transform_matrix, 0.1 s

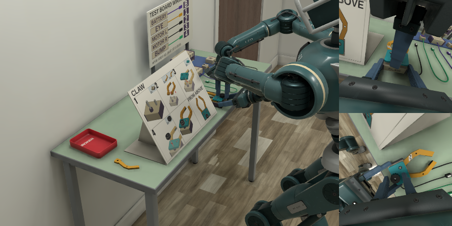R 502 -35 54, 0 0 -100, 100 -1 0, 35. L 493 -37 23, 89 21 -40, 22 -98 -1, 63. Base. Camera -498 1438 999, 57 -64 -50, -76 -65 -3
right matrix: 0.009 1.000 -0.003 0.502 1.000 -0.009 0.005 -0.035 0.005 -0.003 -1.000 0.054; gripper: 0.035
left matrix: 0.389 0.221 0.894 0.493 0.075 -0.975 0.209 -0.037 0.918 -0.014 -0.396 0.023; gripper: 0.063
base: 0.000 0.000 0.000

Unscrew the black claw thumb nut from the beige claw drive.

right matrix: 0.485 0.875 -0.001 0.502 0.875 -0.485 0.004 -0.036 0.003 -0.003 -1.000 0.055
left matrix: 0.388 0.222 0.894 0.493 0.077 -0.975 0.208 -0.037 0.918 -0.012 -0.396 0.023; gripper: 0.053
